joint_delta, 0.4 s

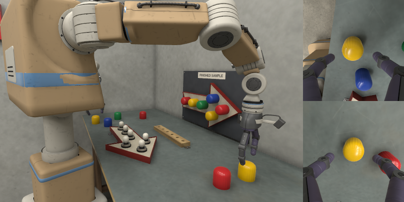R joints 95 50 -125 61 -63 17 -76, 423 -516 79, 1 0 -100, -100 -1 -1, 75, tips 0 -46 146, 0 45 147. L joints 100 59 -124 99 -63 1 -51, 353 428 77, 0 -1 -100, 100 0 0, 75, tips 0 46 146, 0 -45 147. Torso joints 561. Base. Camera -196 -718 351, 67 72 -16, 73 -68 0

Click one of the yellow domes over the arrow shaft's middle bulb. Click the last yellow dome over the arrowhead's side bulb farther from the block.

R439475501455546508501486t500507500i500492500 L420492533463531473477484t500491500i500508500 T499 B500500500
